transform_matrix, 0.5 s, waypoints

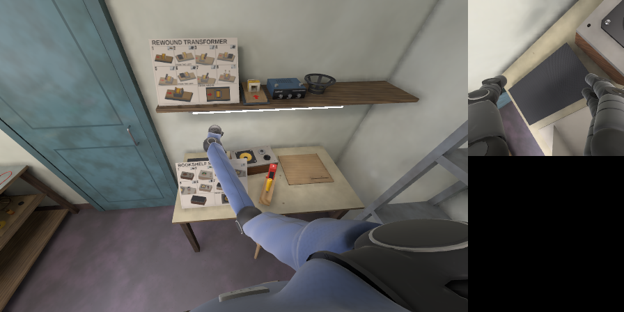R 991 -193 952, 40 -2 -92, -77 -55 -33, 150, tips 0 -87 177, 15 85 178, -15 86 178. Base. Head -20 44. Camera 135 -31 1754, 67 -24 -70, -34 -94 0
matrix: 0.496 -0.770 0.401 0.991 -0.837 -0.547 -0.016 -0.193 0.232 -0.327 -0.916 0.952; gripper: 0.150; thumb: 0.000 -0.087 0.177; index: 0.015 0.085 0.178; middle: -0.015 0.086 0.178
base: 0.000 0.000 0.000
head: -0.346 0.776

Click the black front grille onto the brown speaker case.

matrix: 0.032 -0.989 0.146 0.991 -0.999 -0.034 -0.009 -0.134 0.014 -0.146 -0.989 0.906; thumb: 0.000 -0.088 0.176; middle: -0.015 0.085 0.178
